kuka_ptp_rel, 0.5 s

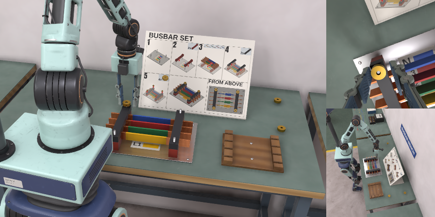R joints -16 31 -24 122 22 32 156, 432 -34 90, -1 -1 -100, 0 -100 1, 40. Torso joints 432. Base. Camera -726 -442 860, 81 19 -55, 25 -97 3

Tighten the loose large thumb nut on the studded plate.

PTP_REL {A1 4.70, A2 -1.18, A3 5.70, A4 0.40, A5 -5.60, A6 -1.41, A7 -18.95}
